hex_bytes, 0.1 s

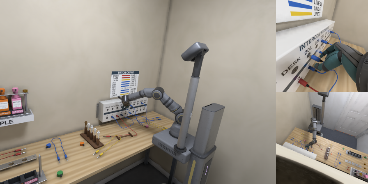R -71 588 1483, -40 82 41, 70 -1 71, 15, tips 13 20 104, 13 59 106, 5 36 62. Base. Camera 777, 3 26 96, 99 -11 0

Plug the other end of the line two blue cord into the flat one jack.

7F08027F67F2873815D10800800800800800800800800800800800800
